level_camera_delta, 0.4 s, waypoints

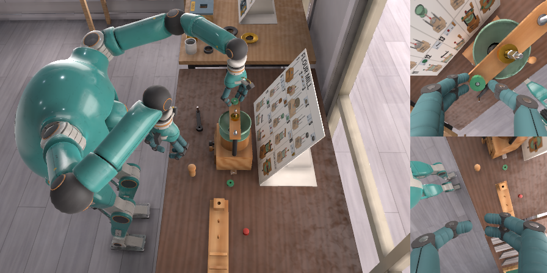R -142 875 627, 0 100 0, 95 0 -33, 19, tips 0 -19 129, 12 17 131, -12 17 130. L 76 977 942, -1 100 -1, -77 -1 -64, 33, tips 0 26 145, 12 -25 146, -12 -25 147. Base. Camera 1221, -3 79 62, 100 3 0

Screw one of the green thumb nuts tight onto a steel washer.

R500500500t500500500i500500500m500500500 L501500499500390501499t500499500i500500500m500499500 B500500500
